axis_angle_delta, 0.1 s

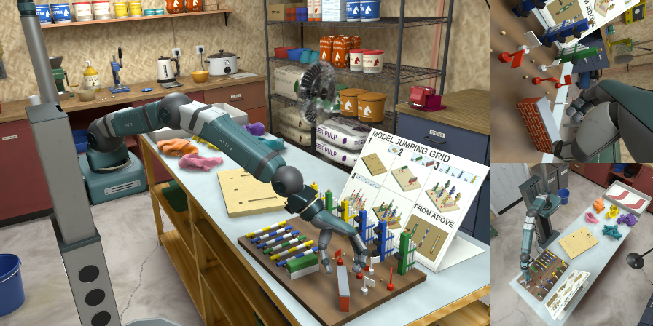R 392 -722 99, -26 -43 -87, 86 -51 0, 46, tips 15 17 124, 21 77 125, 4 77 125. Base. Camera -164 -1286 684, 46 81 -37, 85 -51 -7

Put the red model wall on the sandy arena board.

position: 0.1 -0.1 -2.5; rotation: 0.27 -0.64 -0.72 0.6; gripper: 4.6; thumb: -0.1 0.0 0.0; index: 0.0 0.0 0.0; middle: 0.0 0.0 0.0
base: 0.0 0.0 0.0
